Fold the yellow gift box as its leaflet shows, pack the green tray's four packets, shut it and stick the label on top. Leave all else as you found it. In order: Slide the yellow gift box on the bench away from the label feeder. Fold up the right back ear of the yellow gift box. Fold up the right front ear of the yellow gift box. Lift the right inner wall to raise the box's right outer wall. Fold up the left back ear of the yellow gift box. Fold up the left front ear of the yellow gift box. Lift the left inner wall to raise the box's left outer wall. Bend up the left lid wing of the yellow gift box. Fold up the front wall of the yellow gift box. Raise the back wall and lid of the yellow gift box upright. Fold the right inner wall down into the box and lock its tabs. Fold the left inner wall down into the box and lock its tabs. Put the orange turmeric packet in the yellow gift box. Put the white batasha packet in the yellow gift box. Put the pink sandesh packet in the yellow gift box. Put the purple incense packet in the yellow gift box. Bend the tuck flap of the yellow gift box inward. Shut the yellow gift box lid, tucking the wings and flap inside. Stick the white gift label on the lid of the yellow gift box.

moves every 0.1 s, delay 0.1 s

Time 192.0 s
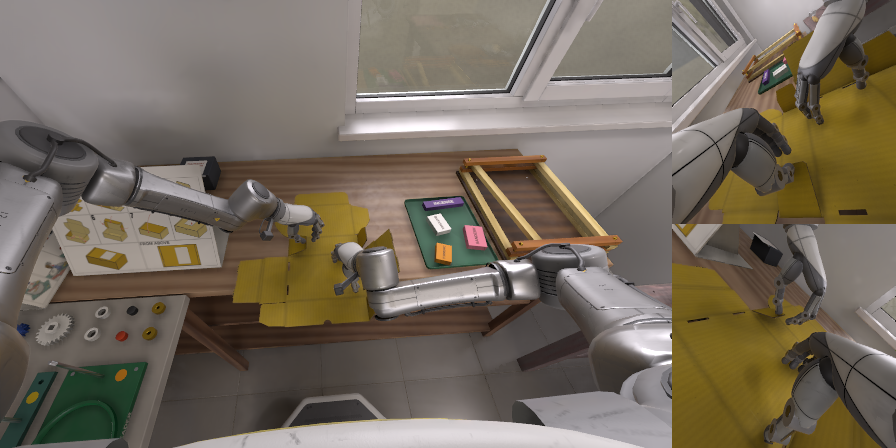C551 R507672341500600501460499592092t510496634i525604635m507604634r489605631e604607304 L479665367501600500408501460022t517463632i524428634m506422635r489415631e400560321

Lt498515500
R502514497m501503502 Lt499507500
Rt500502500 Lt500501500
Rm501504502 Lt501497500
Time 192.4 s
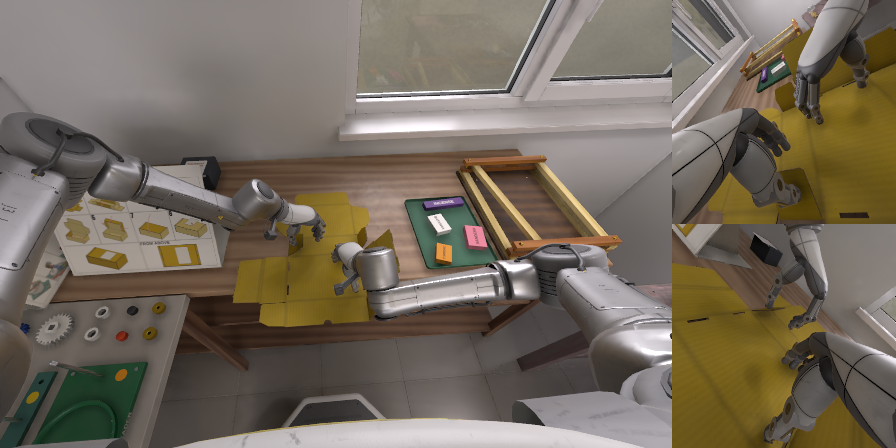C551 R507672342500600502460498592091t510497634i525604635m507604635r489605631e604607304 L479665367500600500408500460053t512490634i525421635m506421635r489420631e402559322

Rt500503501i500498501m500501501 L501501501t501494500
Rt500508501i500495500m500499500 Lt501492500
Rt500510501i500495500m500498500 Lt501491500
Rt500514501i500495500m500497500 Lt501492500
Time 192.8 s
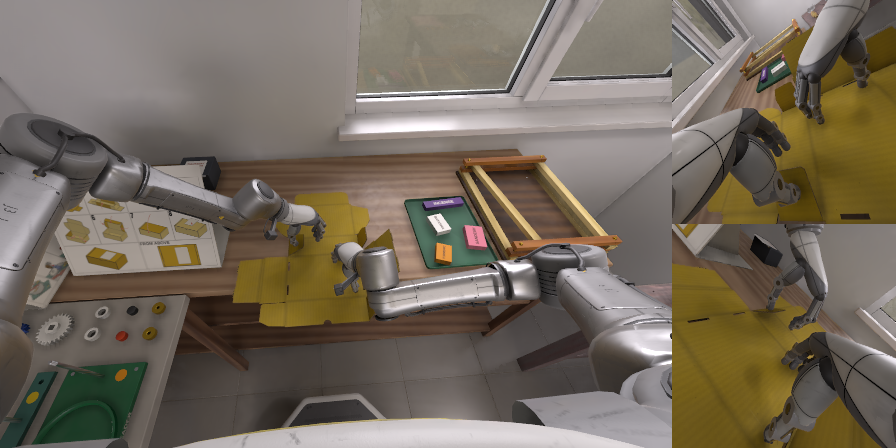C551 R507672342500600502460498592090t510497634i525602636m506604635r489605631e604607304 L480666367500600500408500460049t513486634i525421635m506421635r489420631e402559322

Rt500512501i500496501 Lt501493500
Rt500509501i500498501m500498501 Lt501494499
Rt500507501i500499500m500499501
Rt500505501
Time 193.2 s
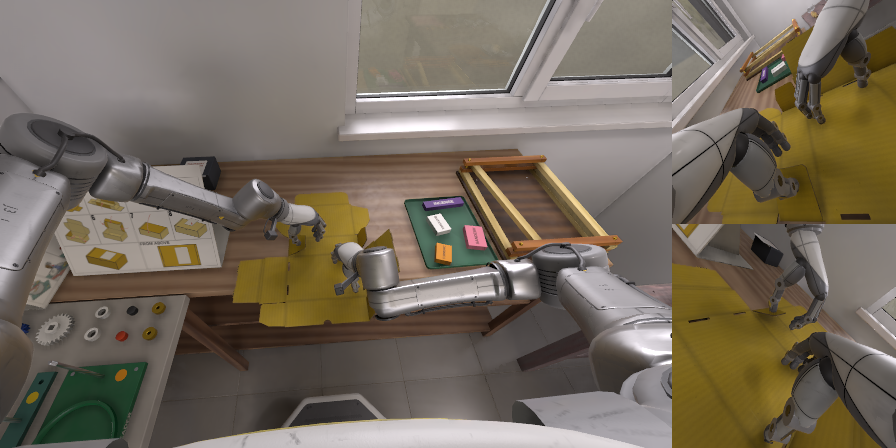C551 R507672341500600501460499591090t510497634i525602636m506604634r489605631e604607304 L480666367500600500408500460041t514478634i525421635m506421635r489420631e402559322

Rt500504501i500501500m500499501
Rt500503500 L499496499t500501500i500498500m500498500r500498500
Rm500500501 L494481498t499506500i500494500m500494500r500495500
L489468494500500499500t498511500i500491500m500491500r500491500
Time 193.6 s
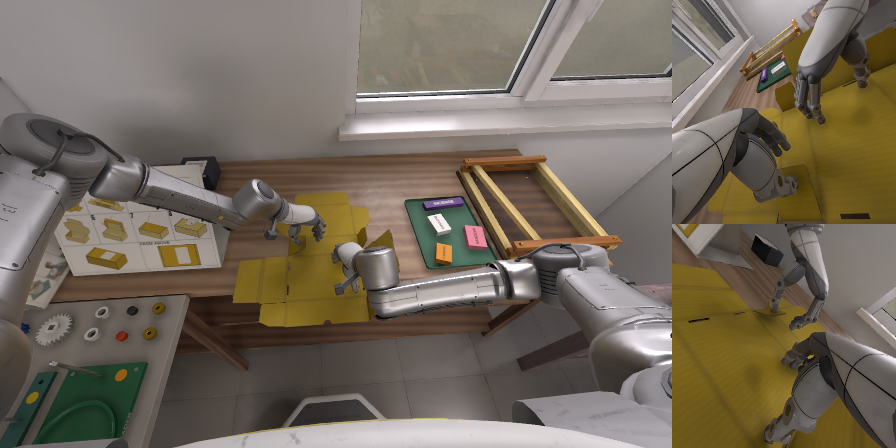C551 R507672341500600501460499591090t510496634i525602636m506604634r489605631e605607304 L479665367500600500408500460040t514477634i525420635m506420635r489419631e401558322

Rt500503501i500502500 L485471484501499497500t498513500i500490500m500490500r500490500
L483483473502499494500t498510500i500492500m500492500r500492500
Rt500502501 L480494463503500492500t499505500
L478499458504500492500
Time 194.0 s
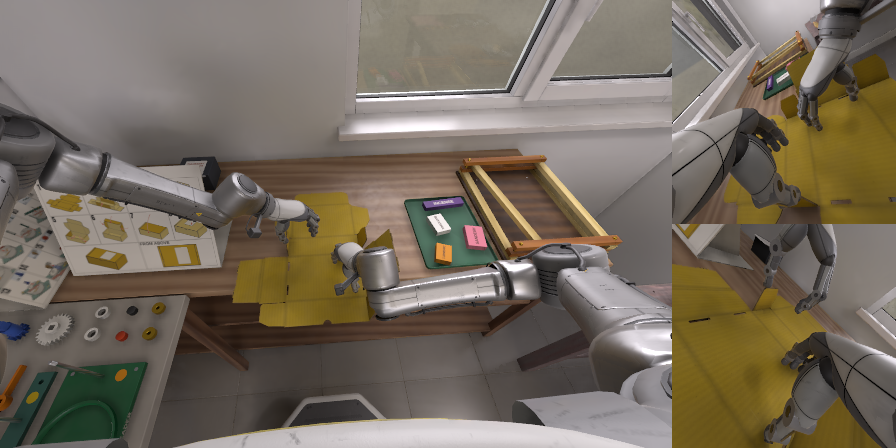C551 R507672341499600501459499591090t510497633i525602636m506604634r489605631e604607304 L473654360504600502409505459065t512490634i525409635m506409635r489408631e390551316

L477501455504499491500
L478501453503499490500
L477501452503500490500
L477502453504500491500
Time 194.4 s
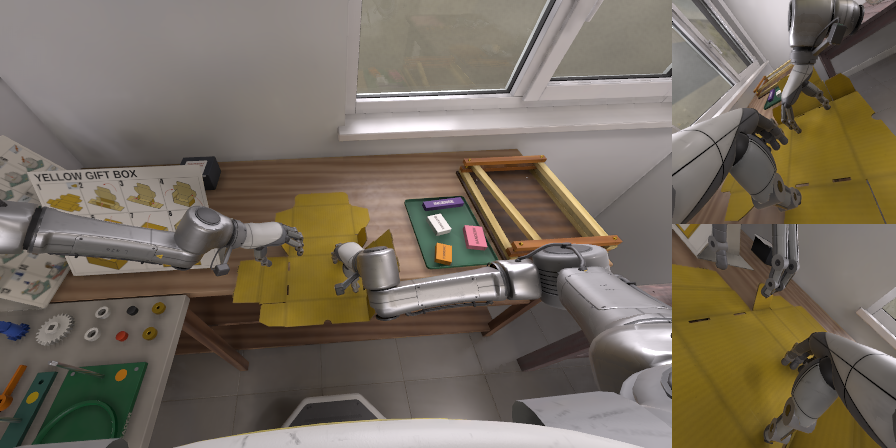C551 R507672341499600501459498591090t510496634i524602636m506604634r489605631e605607304 L465653341517598508411519459069t512492634i525407635m506407635r489406631e368563296

L480502458504499492500
L484504465503499493500
L488509474502500494500
L491516481501500496500
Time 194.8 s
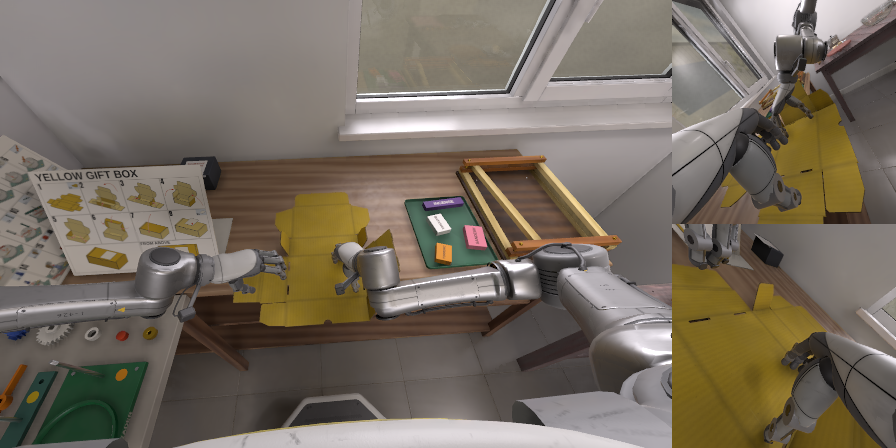C551 R507672342499600501459499591090t510497634i524602636m506604634r489605631e605607305 L456654324529595514414532460069t512492634i525407635m506407635r489406631e354576268

L495524489
L499529496500500499500
L501530499
L501528500
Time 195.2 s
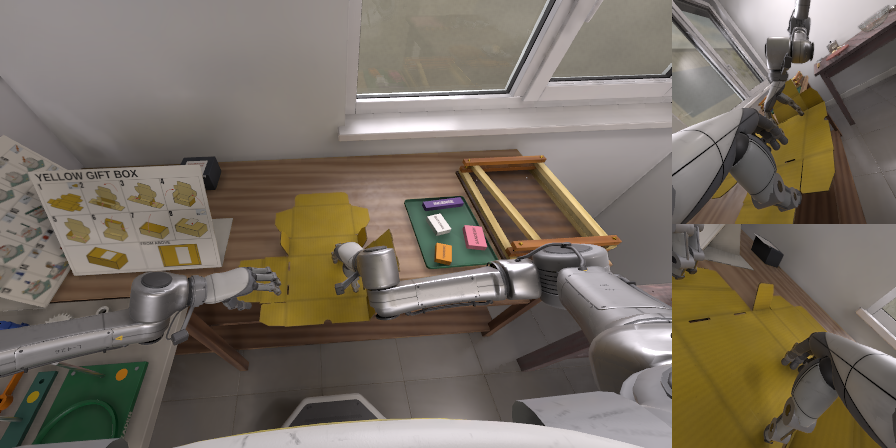C551 R507672342499600501459498591090t510496634i524602636m506604634r489605631e605607305 L454663319533593515416536460069t512492634i525407635m506407635r489406631e355588256

L503523500
L505517500
L510511500
L513506501
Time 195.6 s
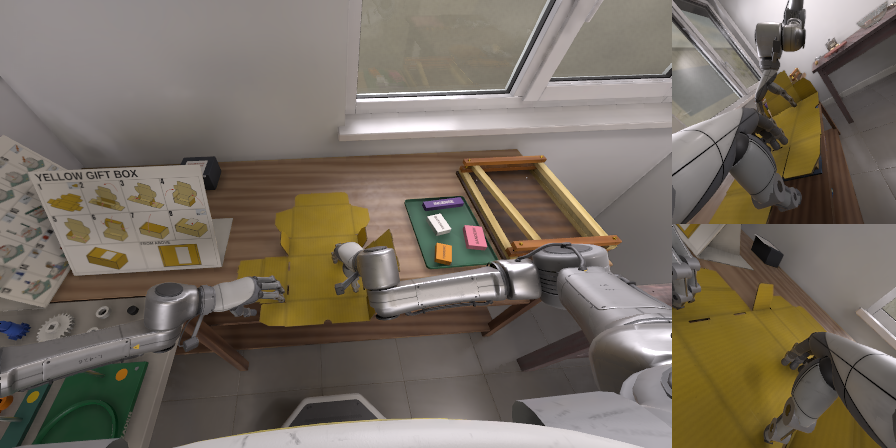C551 R507672342499600501459498591090t510496634i524602636m506604634r489605631e605607305 L455673319533593515416536460069t512492634i525407635m506407635r489406631e358597254

L513501501
L512497501
L509493500
L506489500t500499500
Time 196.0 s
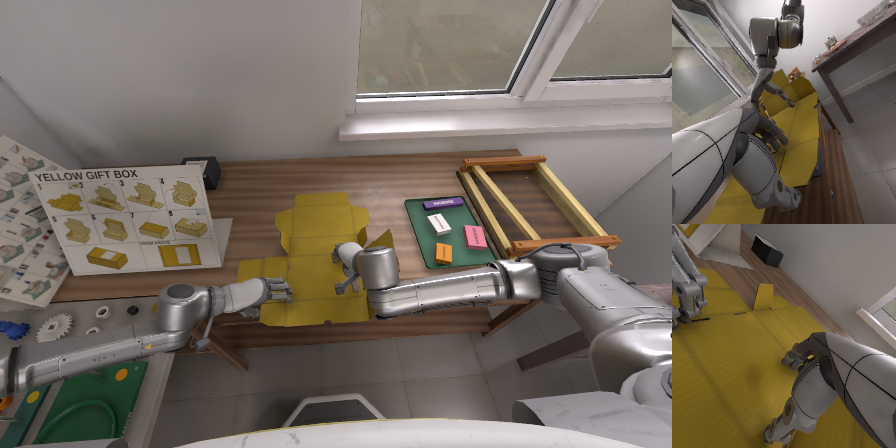C551 R507672342499600501459498591090t510496634i524602636m506604634r489605631e605607305 L460675319533593515416536460069t512492634i525407635m506407635r489406631e360599257

L505484500
L507480500500500501500i500503500m500502500r500502500
L514478502498500504500t500497500i500501500m500501500r500505500
L522479502496500508500t501489500i500505500m500503500r500506500
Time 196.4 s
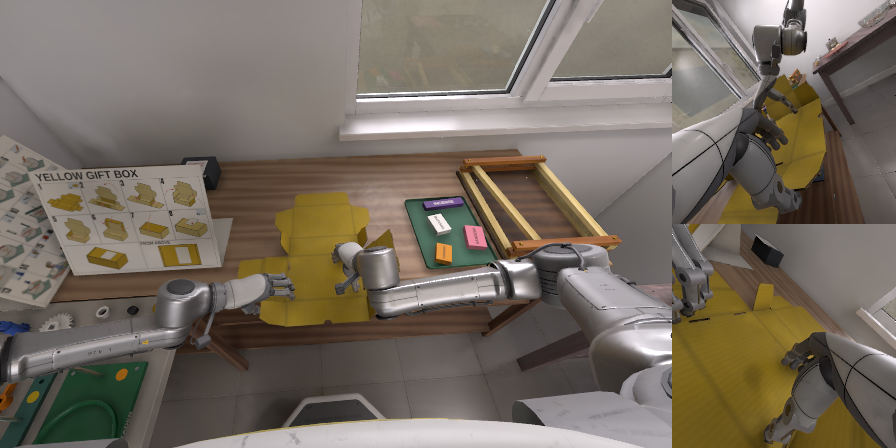C551 R507672342500600501459498591090t510496634i524602636m506604634r489605631e605607305 L462668319532593515415536460070t511493634i525408635m506407635r489407631e359594261

L525484503495500510500t501477498i499511499m500505499e516453571
L525490502494500510500t501477498i499511499m500505499e526456570
L526496502494500511500t501473495i499514499m500507499e535463566
L527502502494500513500t500483497i500507500m500504500
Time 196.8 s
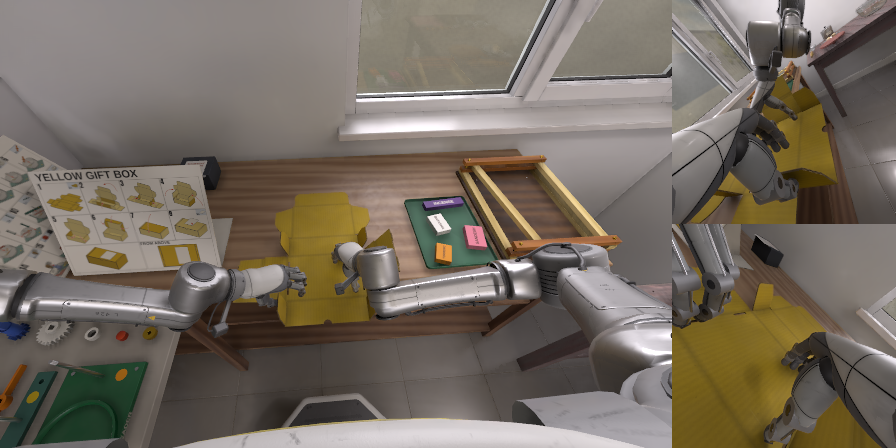C551 R507672342499600501459498591090t510496634i524602636m506604634r489605631e605607304 L471662319520598509412522458044t514476633i524418634m506412634r489412631e365576288

L528510502494501513500t499490498i500504500
L526513501495501512500t497517504i501495501m500504501r500507500
Rt500503501 L516508500497500507500t496521504
L505502500t496521503
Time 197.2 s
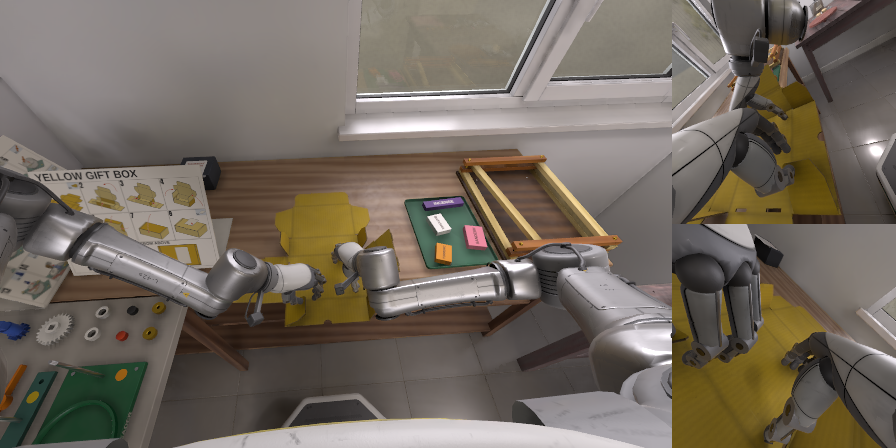C551 R507672341499600501459498591090t510496634i524602636m506604634r489605631e604607304 L482666319501600500409501458034t515471633i524423635m506418635r489416631e387566313

Rt500503500 Lt498512500
R502514497500500500500t500507501i500499500m501499501 Lt499506500
Rt500511501i500497500m501498501 Lt500501500
Rt500509501i500498500 Lt500498500
